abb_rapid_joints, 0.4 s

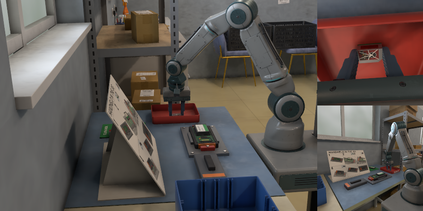R joints 5 22 -28 116 2 40 59, 444 -242 844, 0 -17 -99, 100 -2 0, 39. Torso joints 393. Base. Camera 646 1450 1432, -7 -95 -31, -100 8 -3
MoveAbsJ [4.8,21.7,-27.6,116.0,2.3,39.7,59.2], vmax, fine, tool0;
g_MoveTo 38.8;
Set_torso [392.5];
Set_base [0.0,0.0,0.0];

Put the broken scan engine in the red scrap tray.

MoveAbsJ [4.8,21.7,-27.6,115.9,2.4,39.8,59.2], vmax, fine, tool0;
g_MoveTo 53.8;
Set_base [-0.1,0.0,0.0];
